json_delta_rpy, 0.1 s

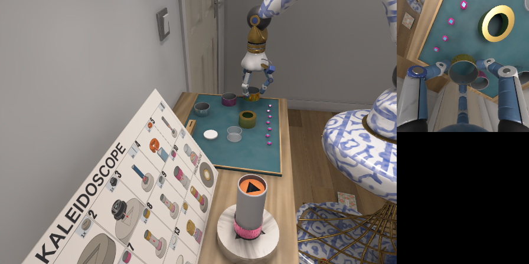R 501 24 908, 1 0 -100, 88 48 1, 54, tips 0 -34 146, 31 18 146, -30 17 146. Base. Camera 158 806 1364, 49 -63 -61, -81 -58 -5

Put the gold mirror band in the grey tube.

{"arm": {"position": {"x": -9.0, "y": 19.2, "z": 9.4}, "grip": 0.27}}
